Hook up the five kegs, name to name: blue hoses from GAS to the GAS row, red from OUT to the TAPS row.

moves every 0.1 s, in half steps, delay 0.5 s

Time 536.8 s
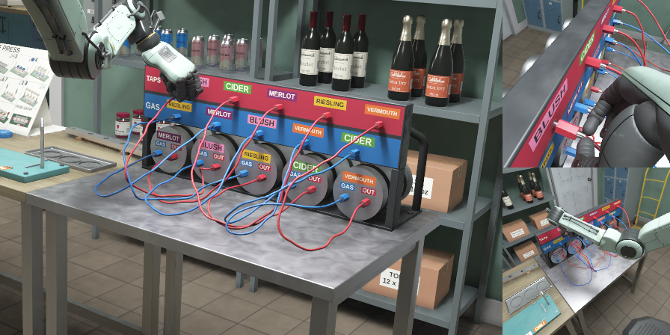C515 R462586720514588545583514446000t522543629i525567631m508553590r487548580e414549624

Rt502511493i502488493m500499496r500500496
Rt502515491i503485491
R502498502i503485492m500500496r500500496
R505498508t503515492i503485492m500500496r500500497
R509496515t502514492i502486492m500500496r500500497
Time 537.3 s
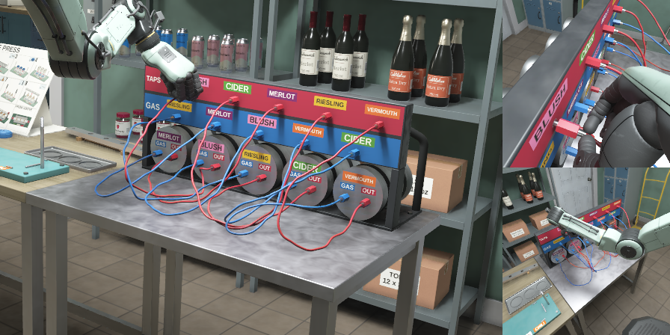C515 R462586720514588545583514446000t522547630i524569632m508553590r487548580e414549624

R512494521m500500496r500501497
R516494525t502511494i502489494m500500496r500501497
R518496528t503508496i502491496m500501497
R518498529r500501499
R520494532t504507497i501491496m500501500
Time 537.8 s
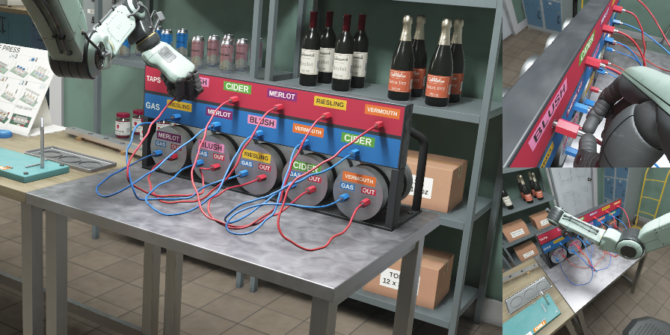C515 R462586720514588545583514446000t522548628i525567630m508552584r487548574e414549625

R523494540
R527492544t505508496i502490495m500500501r500500501
R528490548
R530490551t504509496i502488495
R528490548t504508497i502489496
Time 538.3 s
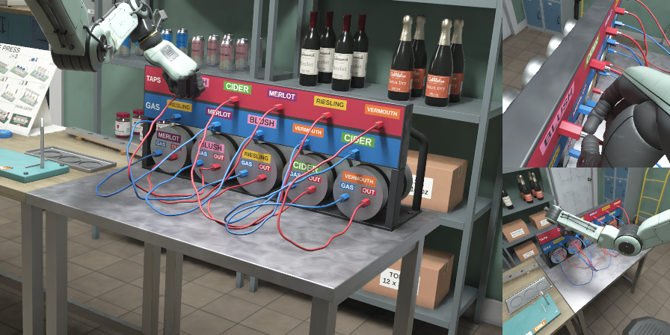C515 R463585722514589544583514445000t519548627i525568630m508553578r487550570e415546627

R525490540t504501499i501495498m500500502r500499502
R520490530t503491503i500503500m500498505r500499506
R515492519t502486502i499508501m500497506r500499508
R509492509t502487502i499509501m500498505
R506494498t501493500i499508502m500500503
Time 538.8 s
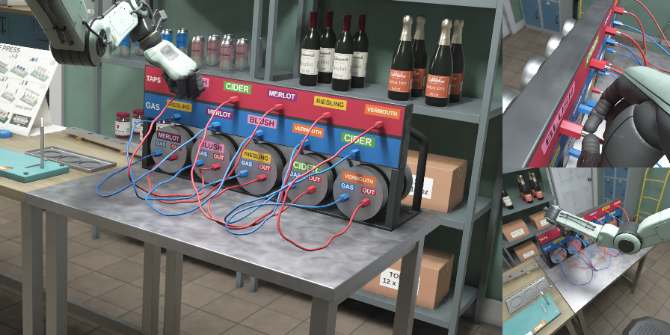C515 R463585722515589544582514445000t519549627i524569629m508553579r487550571e415544629

R503498492i499507502m500502504
Ri500501501
R494500496i500498500
hold
hold
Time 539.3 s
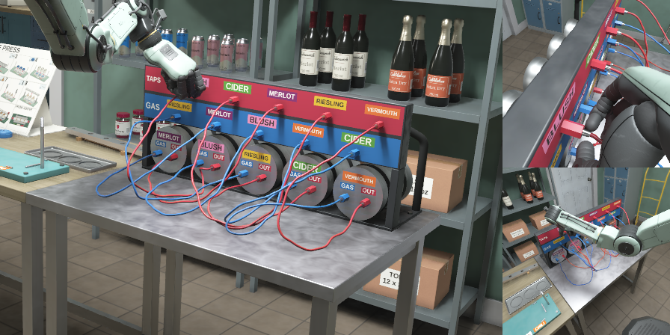C515 R463584723515588545583514445006t522537629i524574629m508550586r487549579e415547627

R498490494i500501500
R497478488
R493468481
R492462475
R488458471i500499500
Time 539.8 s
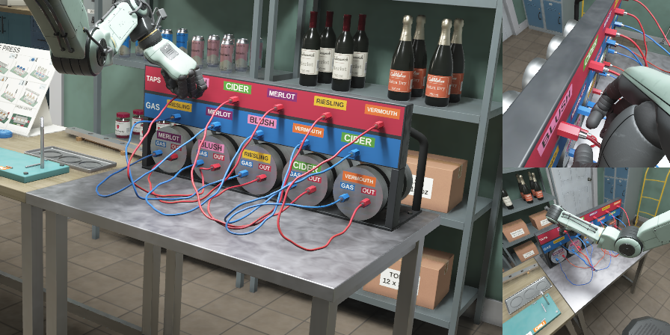C515 R463584721514588545583514446011t522534629i523578631m508552589r487549580e414548626

R484460469
R486466475
R489476481
R495488490
hold
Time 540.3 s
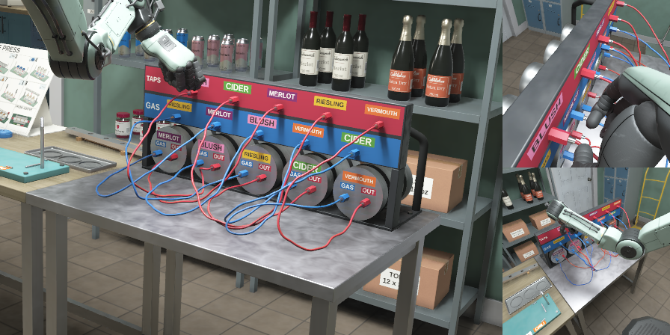C515 R461577717514588545583514446012t522535629i523579631m508552589r487549580e414550624

hold
hold
hold
R491498491500494498500t500496500i500503500
R481496482498486498500t500492502i499507500
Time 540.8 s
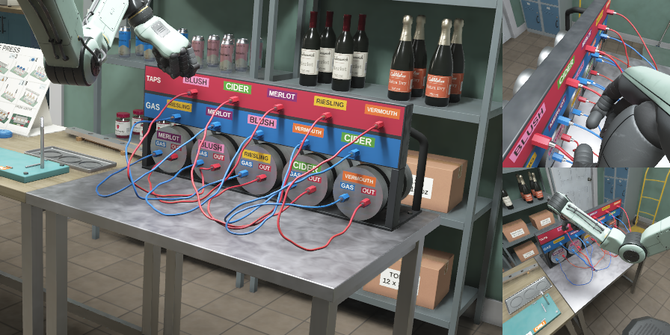C515 R458569711514588545583514446011t522535629i523578631m508552589r487549580e412553622

R470492470498480496500t500491501i499510500
R461490461498474496500t499491501i498509501
R455492456498470494500
R455492456496470494500
R457490456496470494500
